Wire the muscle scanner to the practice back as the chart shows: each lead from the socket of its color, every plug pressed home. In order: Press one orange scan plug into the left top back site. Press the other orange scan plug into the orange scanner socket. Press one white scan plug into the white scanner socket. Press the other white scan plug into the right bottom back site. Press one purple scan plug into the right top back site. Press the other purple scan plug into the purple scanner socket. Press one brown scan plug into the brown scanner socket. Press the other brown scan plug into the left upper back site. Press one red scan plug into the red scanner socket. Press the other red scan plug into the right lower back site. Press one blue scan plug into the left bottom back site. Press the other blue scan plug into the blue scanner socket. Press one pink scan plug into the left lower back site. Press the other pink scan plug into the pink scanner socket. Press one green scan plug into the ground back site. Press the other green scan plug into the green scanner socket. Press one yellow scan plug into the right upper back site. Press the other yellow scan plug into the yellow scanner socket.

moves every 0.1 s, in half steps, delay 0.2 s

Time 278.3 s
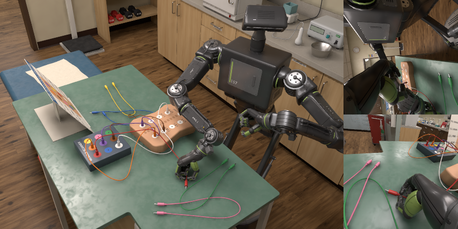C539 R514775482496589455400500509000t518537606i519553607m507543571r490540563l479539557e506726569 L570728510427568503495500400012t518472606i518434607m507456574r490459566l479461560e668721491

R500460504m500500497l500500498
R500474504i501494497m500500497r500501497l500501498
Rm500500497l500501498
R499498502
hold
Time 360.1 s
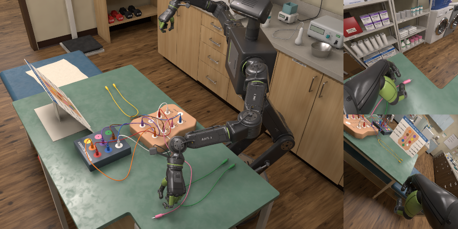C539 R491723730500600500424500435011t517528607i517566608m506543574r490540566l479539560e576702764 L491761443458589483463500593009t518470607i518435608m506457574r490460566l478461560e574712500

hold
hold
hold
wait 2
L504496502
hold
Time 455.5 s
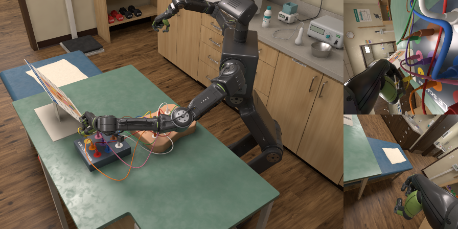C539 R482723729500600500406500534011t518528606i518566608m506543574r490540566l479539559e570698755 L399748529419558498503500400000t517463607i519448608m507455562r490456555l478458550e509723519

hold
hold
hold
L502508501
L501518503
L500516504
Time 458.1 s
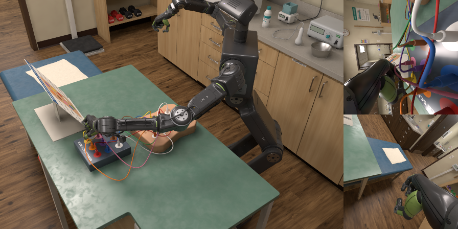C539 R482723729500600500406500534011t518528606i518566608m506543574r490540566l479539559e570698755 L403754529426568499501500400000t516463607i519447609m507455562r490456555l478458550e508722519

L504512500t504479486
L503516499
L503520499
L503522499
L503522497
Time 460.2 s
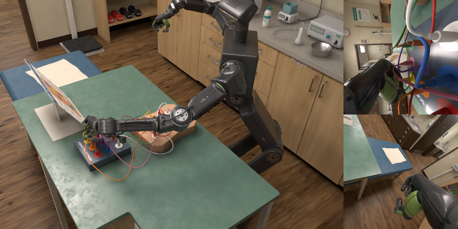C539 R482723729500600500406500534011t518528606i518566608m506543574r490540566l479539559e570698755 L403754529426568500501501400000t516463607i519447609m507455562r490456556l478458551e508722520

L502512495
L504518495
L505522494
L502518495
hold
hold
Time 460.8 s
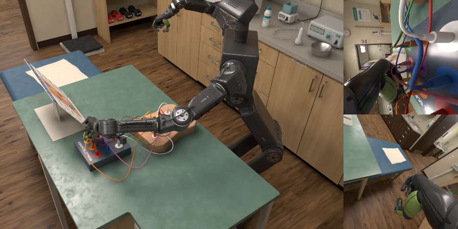C539 R483723729500600500406500534011t518528606i518566608m506543574r490540566l479539559e570698755 L403755529426567500501501400000t515463607i519447609m507455562r490456556l478458551e508723520

L503506497t504482488i504518486m500500501r500501501
L503498499t503492494i502507493m500500502r500502503l501502502
L503496499t502503499i499493497m500501506r500501505l501502505
Lt502509502i499488499m499501510r500502506l501502507
Lt501511503i498487500r500501504l500501506
Lt501510502i499492501m500501504r500500502
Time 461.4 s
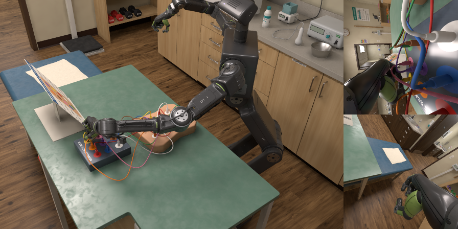C539 R482723729500600500406500534011t518528606i518566608m506543574r490540566l479539559e570698755 L403756529427568499502501400000t517463605i519445608m507455565r490458559l479460553e508723519

Lt500506499i499498500m500500502r500500502
Lt500504498i500501500l500500501
Lr500500502
Lt500500499m500500501r500500502
hold
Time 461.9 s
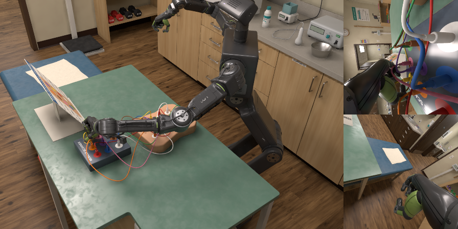C539 R482723729500600500406500534011t518528606i518566608m506543574r490540566l479539559e570698755 L403755529427568499501500400015t518475607i517434608m506457573r490459564l479461559e509723519

L506492501t499506500i499492500r500501501
L520476500t497516502i498485502
L536456499501498498500t497517502
L550430501501490489500t498510502i499493502
L562414504502482481500t499504502e546458448
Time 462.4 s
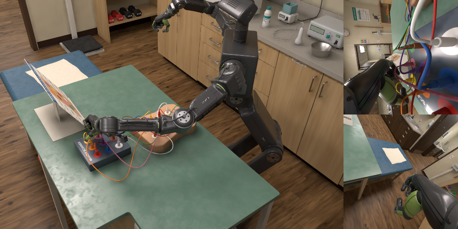C539 R482723729500600500406500534011t518528606i518566608m506543574r490540566l479539559e570698755 L405752529427568499502500400030t516485607i516424609m506457574r490460566l479461560e510723517

L572420506503474473500t500498501e544448452
L578436507505468465500t501496501e539454463
L581452506509466460500e534470474
L581462506513464462500e532478477
L582470504515464463500e534478478
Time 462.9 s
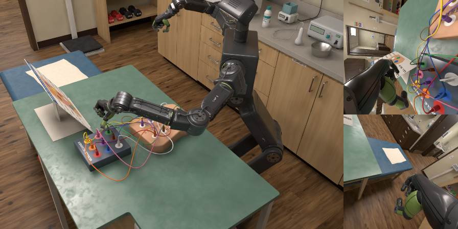C539 R482723729500600500406500534011t518528606i518566608m506543574r490540566l479539559e570698755 L425734530447583486524500403035t515488610i516420610m506457574r490460566l479461560e523712504

L583474505517464464500
L586474504520464465500
L590474506521466468500
L590474506520468472500
L583478505518474475500
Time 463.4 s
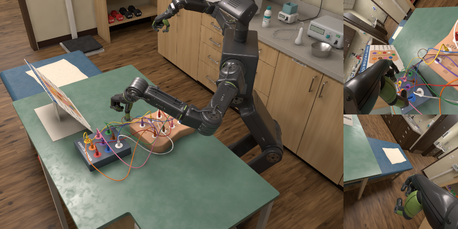C539 R482723729500600500406500534011t518528606i518566608m506543574r490540566l479539559e570698755 L449727531482598488556500417034t516487610i516420610m506457574r490460566l479461560e534706497

L568482505515482482500
L551486504509488489500
L528490502
L508496501503498499500
L501498503
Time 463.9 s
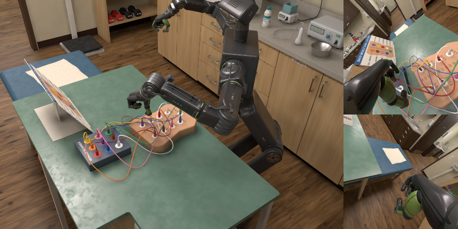C539 R482723729500600500406500534011t518528606i518566608m506543574r490540566l479539559e570698755 L468723532500600499571499429034t516487610i516420610m506457574r490460566l479461560e548701492

hold
hold
hold
hold
hold
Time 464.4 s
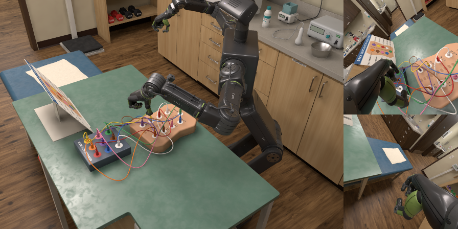C539 R482723729500600500406500534011t518528606i518566608m506543574r490540566l479539559e570698755 L468723533500600500571500430034t516487610i516420610m506457574r490460566l479461560e549701492

hold
hold
hold
hold
hold
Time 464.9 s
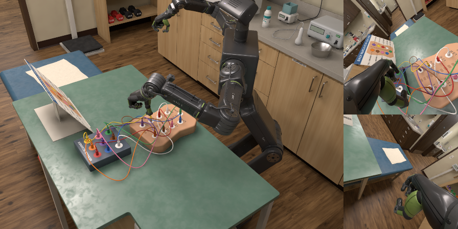C539 R482723729500600500406500534011t518528606i518566608m506543574r490540566l479539559e570698755 L468723533500600500571500430034t516487610i516420610m506457574r490460566l479461560e549701492

done
